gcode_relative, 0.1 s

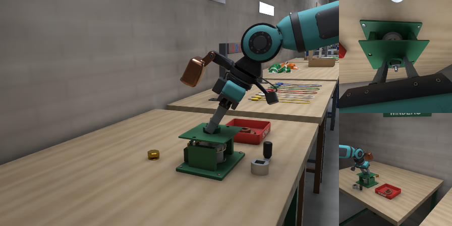R 679 -140 103, 51 -7 -86, 13 99 0, 42. Camera 678 568 302, 15 -96 -23, -99 -14 -5

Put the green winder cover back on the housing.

G91 G1 X-0.2 Y0.1 Z-2.6 A0.0 B0.0 C0.0 S32.1
